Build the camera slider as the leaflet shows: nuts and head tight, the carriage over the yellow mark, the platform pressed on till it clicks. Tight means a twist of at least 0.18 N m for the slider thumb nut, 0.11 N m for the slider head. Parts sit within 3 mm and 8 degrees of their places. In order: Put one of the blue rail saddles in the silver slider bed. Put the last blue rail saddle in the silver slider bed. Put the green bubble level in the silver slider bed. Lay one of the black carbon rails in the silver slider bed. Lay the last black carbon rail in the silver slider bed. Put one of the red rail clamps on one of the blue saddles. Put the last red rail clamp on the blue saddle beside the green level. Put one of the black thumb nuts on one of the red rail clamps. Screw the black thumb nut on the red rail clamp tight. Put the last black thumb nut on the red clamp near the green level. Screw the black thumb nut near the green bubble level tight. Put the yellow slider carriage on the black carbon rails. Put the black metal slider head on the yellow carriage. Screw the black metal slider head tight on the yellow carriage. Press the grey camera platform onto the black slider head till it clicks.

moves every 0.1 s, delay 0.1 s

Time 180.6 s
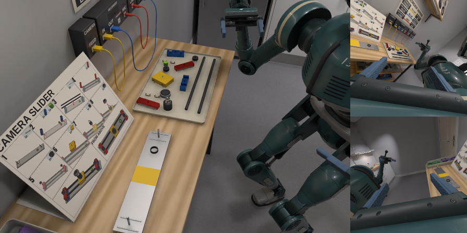C546 R559625471494507400401508507110e585693527 L593621363447512584574458553110e666675326

hold
Re506498508
Re515494520
Re521490529
Re522487530
Re522485529
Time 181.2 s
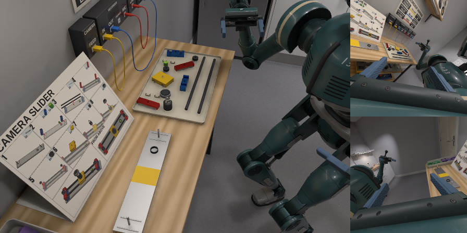C546 R559625471494507400401508507110e590690534 L593621363447512584574459553110e666675326

Re522484528
R500501500e518485522
Re509492512
hold
hold
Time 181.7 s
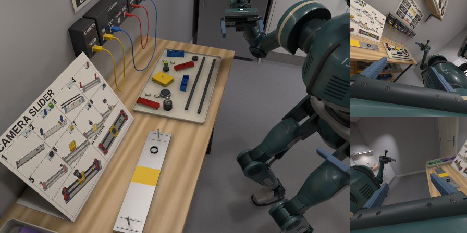C546 R559625471494507400401508506110e599683546 L593621363447512584574459553110e666675326

hold
R499487500
R498473499500501500500
R497462498501503499500
R495459495501504498486
R489460490503508497500
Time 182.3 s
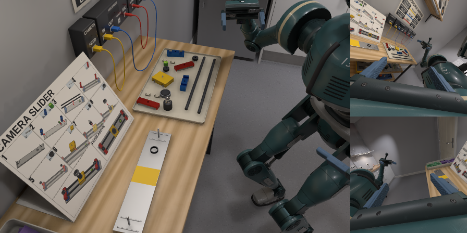C546 R558616470492508401401509508110e591676552 L593621363447512584574459553110e666675326

R482464486504512496500
R479475482505515494500
R477488481505516493500
R476497480505517493500
R476501481506517493500
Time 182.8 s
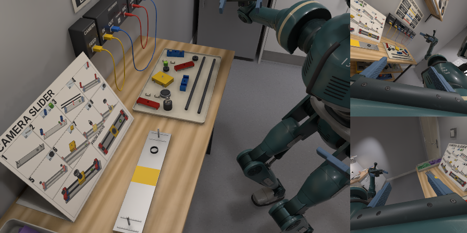C546 R549601463473518405406516530096e582646563 L593621363447512584574459553110e666675326

R476503482506517493500
R476504483506517493500
R478507486506517493500
R478510489506517492500
R479513494506517492500
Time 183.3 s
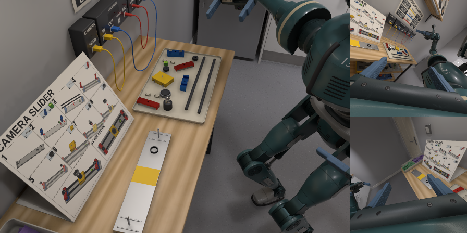C546 R537603453450533420422522558096e578618563 L593621363447512584574459553110e666675326

R480516498506517492500e492466487
R482521503507517492500e493472488
R483525507507516492500
R484530513507516492500
R485534517506516491500
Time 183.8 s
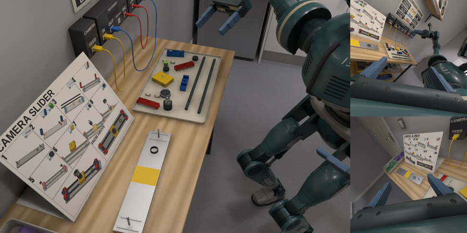C546 R527612453435549442446523581096e575601557 L593621363447512584574459553110e666675326

R487539523506516491500
R488544528507516491500
R489547531507515491500
R490548533507515490500
R490548533507515490500
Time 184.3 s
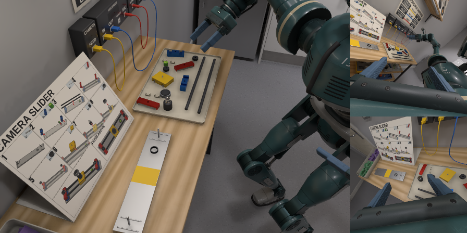C546 R520633465431565468474519595096e573601556 L593621363447512584574459553110e666675326

R490548533507515490500e493512500
R491549534507515489500
R491549534507515489500
R491546533507514490500
R492543530506513490500
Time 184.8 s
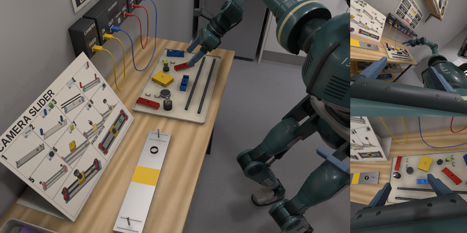C546 R515656480439579492500510599096e571607556 L593621363447512584574459553110e666675326

R494534524505510492500
R496524517503507495500
R498513509502504497500
hold
hold
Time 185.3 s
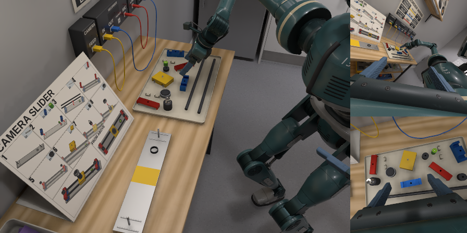C546 R512674493451587510520500598096e567608554 L593621363447512584574459553110e666675326

hold
hold
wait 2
R501511499
R501523499
R502531499500499500500
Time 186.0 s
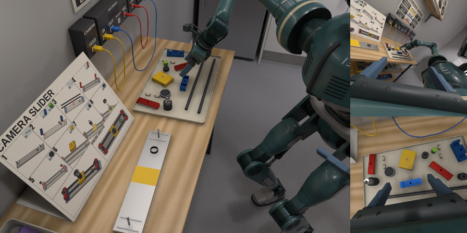C546 R512675493451587510520500598096e567607554 L593621363447512584574459553110e666675326

R501533499
R501531499
R500526499
R501519499
R501513500
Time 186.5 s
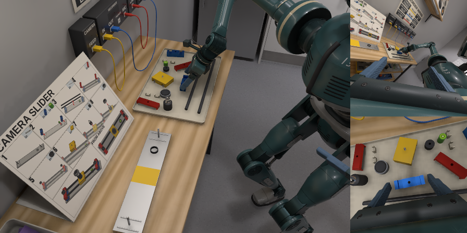C546 R512691492451587510519500598096e561609550 L593621363447512584574459553110e666675326

R500506500
hold
hold
R500500500499499500460
R500500500499499500460
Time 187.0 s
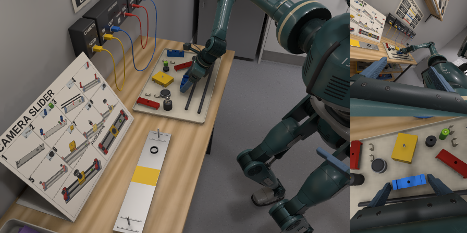C546 R513694492451587510519500598096e560609549 L593621363447512584574459553110e666675326

R500500500500500500460
R500500500501500500460
R500500500500500500490
R500500500500500500490
R500500500500500500490
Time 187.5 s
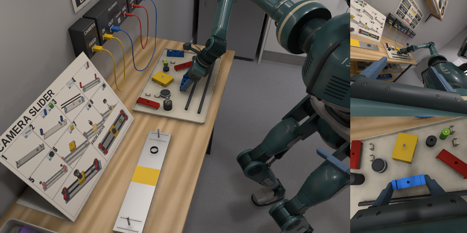C546 R513694492451587509519501598079e560610549 L593621363447512584574459553110e666675326

hold
hold
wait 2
R500487500
R500472501
R500459500
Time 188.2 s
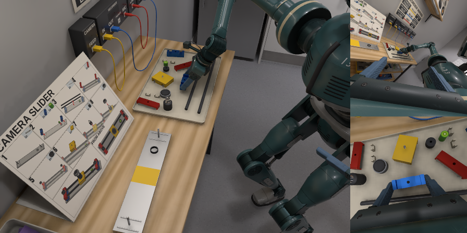C546 R512691492451587509519500598079e561609550 L593621363447512584574458553110e666675326

R500452500500501500500e516497511
R500448500
R500448500
R500448500
R500447500
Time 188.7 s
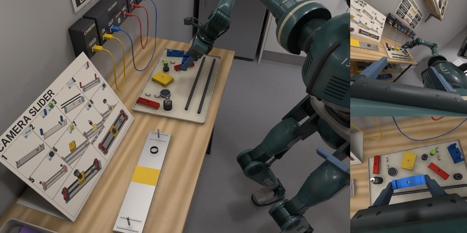C546 R513669492451587509519500598079e569607555 L593621363447512584574459553110e666675326

R500449500
R500451500
R500458500
R500470500e502492497
R499484500
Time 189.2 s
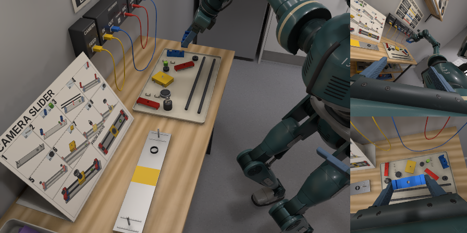C546 R513642492451587509519500598079e573599555 L593621363447512584574459553110e666675326

hold
hold
hold
B501501499
B504504498
B508509496
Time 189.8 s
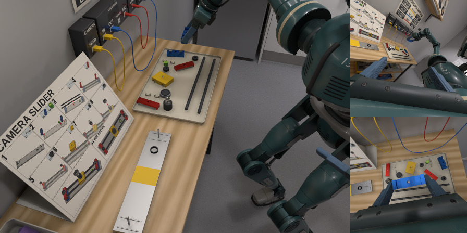C546 R513639492451587509519500598079e573598554 L593621363447512584574459553110e666675326

B512514493
B517519491
B521523489
B524527487
B527530485
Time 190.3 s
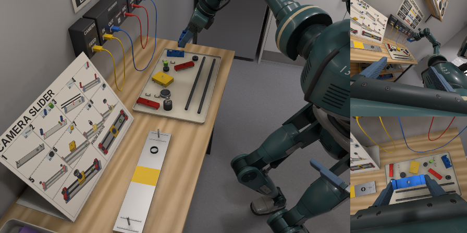C546 R510639485451587511522500598079e572598546 L586621353450512585576459551110e659675316

B530533483
B532536482
B533537481
B534538481
B535538481
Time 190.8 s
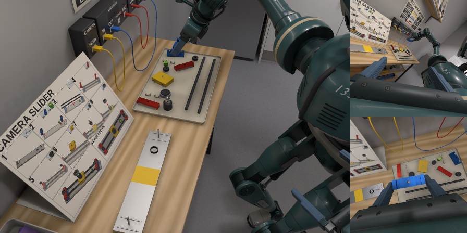C546 R504639471452587514528500596079e570598528 L572621334455512589579459546110e643675293

B535538481
B534538481
B532536482
B531534483
B529532484
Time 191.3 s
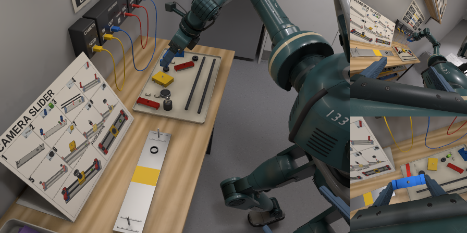C546 R497639456453587517534500594079e566598509 L555621315461512591582459540110e623675269

B525528486
B522524488
B518521490
B514517492
B510512494
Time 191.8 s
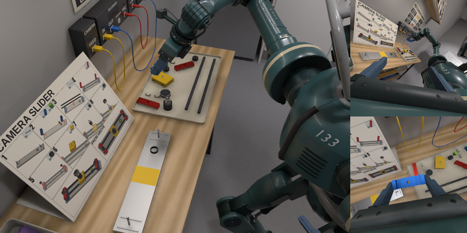C546 R491639446454587519538500592079e563598495 L543621303465512593583458537110e607675252

B506506496
hold
hold
hold
hold
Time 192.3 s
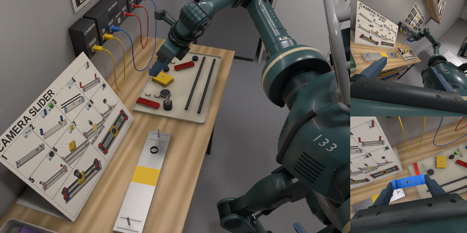C546 R490639444454587520539500592079e562598492 L541621301466512593584459536110e604675249

hold
hold
R500504503501496501500
R500509506501491503500
R500515509501486505500
R500518510502483506500
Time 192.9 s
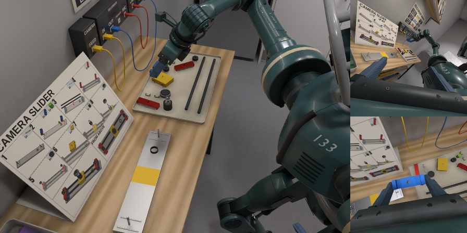C546 R490641445451586518534500594079e563602494 L541621300466512593584458536110e604675249

R500520510502482507500
R500520510502482507500
R500520511501482506500
R500521510501481506500e519576494
R500520507500481507500e521564488
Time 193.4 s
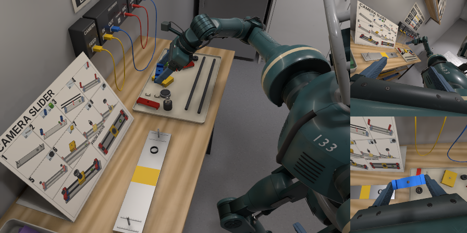C546 R489651451438579501502500600079e571637500 L541621300466512593584458536110e604675249

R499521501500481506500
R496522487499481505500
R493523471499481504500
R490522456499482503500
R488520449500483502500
